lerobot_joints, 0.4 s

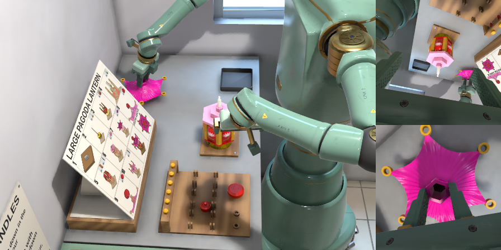R joints 75 25 -102 54 -129 69 55, 601 -262 65, 22 -15 -96, -55 -83 0, 33. L joints 88 87 -89 130 135 -79 -33, 317 268 297, -1 -53 -85, 100 -4 1, 110. Torso joints 421. Base. Camera 474 1182 1220, -2 -72 -70, -100 7 -5
{"right_j1.pos": 75.0, "right_j2.pos": 24.5, "right_j3.pos": -102.2, "right_j4.pos": 54.5, "right_j5.pos": -128.5, "right_j6.pos": 69.1, "right_j7.pos": 54.9, "right_grip.pos": 30, "left_j1.pos": 88.3, "left_j2.pos": 87.2, "left_j3.pos": -88.8, "left_j4.pos": 129.7, "left_j5.pos": 135.2, "left_j6.pos": -78.7, "left_j7.pos": -33.4, "left_grip.pos": 100, "t1.pos": 421.1, "forward.pos": 0.0, "left.pos": 0.0, "turn_left.pos": 0.0}

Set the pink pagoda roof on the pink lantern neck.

{"right_j1.pos": 84.9, "right_j2.pos": 30.9, "right_j3.pos": -103.6, "right_j4.pos": 72.1, "right_j5.pos": -130.4, "right_j6.pos": 79.9, "right_j7.pos": 59.4, "right_grip.pos": 0, "left_j1.pos": 88.3, "left_j2.pos": 87.3, "left_j3.pos": -88.9, "left_j4.pos": 129.8, "left_j5.pos": 135.2, "left_j6.pos": -78.7, "left_j7.pos": -33.4, "left_grip.pos": 100, "t1.pos": 421.1, "forward.pos": 0.0, "left.pos": -0.1, "turn_left.pos": 0.0}
